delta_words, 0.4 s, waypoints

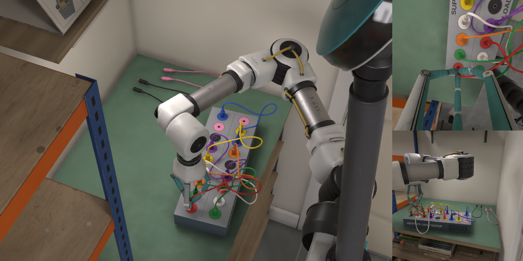R -25 1388 833, 0 100 0, 77 0 -63, 1, tips 0 -6 199, 6 5 199, -6 4 199. Base. Camera 1486, -1 79 61, 100 1 0

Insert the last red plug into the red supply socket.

R down 17 away 1 tipaway 0 open 2t500511497i486492495m515490494 B500500500
